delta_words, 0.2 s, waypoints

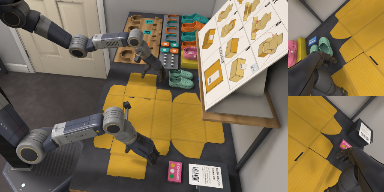R 2 787 423, -14 99 3, 98 14 -12, 89, tips 15 -5 124, 21 99 125, 4 99 125, -12 100 122, -28 100 105. L 55 787 858, -14 99 2, -98 -14 11, 80, tips 15 -2 126, 21 -96 126, 4 -99 126, -12 -100 122, -28 -100 105. Base. Camera 1618, 2 73 68, 100 -2 0

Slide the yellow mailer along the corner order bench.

R down 10 tipaway 0 open 1t500500500i500501500m500500500r500500500l500500500 L down 10 tipaway 0 open 9t500507498i500497499m500499499r500500500l500500500 B500500500
